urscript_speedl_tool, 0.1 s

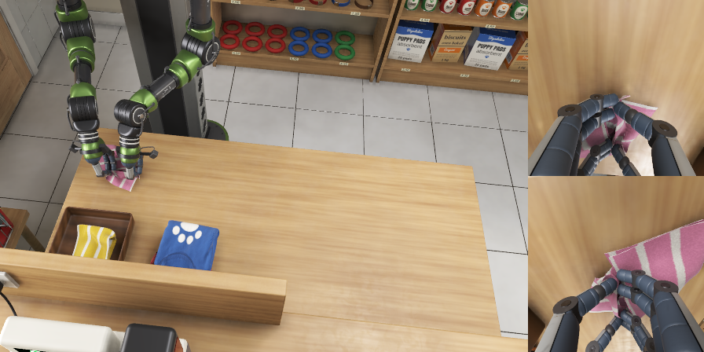R -466 1335 906, 21 98 -2, 10 0 100, 0, tips 0 -7 142, 12 10 144, -12 8 145. L -378 1334 898, -5 100 4, -10 3 -99, 0, tips 0 5 142, 12 -6 144, -12 -8 145. Base. Camera 1356, 3 83 56, 100 -4 0

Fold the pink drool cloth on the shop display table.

speedl(in_tool([0.000, 0.000, 0.000, 0.00, 0.00, 0.00]), a=5) # right
rq_move(255) # right
set_thumb([0.000, 0.000, 0.000]) # right
set_index([0.000, 0.000, 0.000]) # right
set_middle([0.000, 0.000, 0.000]) # right
speedl(in_tool([0.000, -0.005, 0.002, 0.00, 0.00, 0.00]), a=5) # left
rq_move(235) # left
set_thumb([0.000, 0.044, 0.016]) # left
set_index([0.000, -0.033, 0.012]) # left
set_middle([0.000, -0.032, 0.011]) # left
set_base([0.000, 0.000, 0.00])
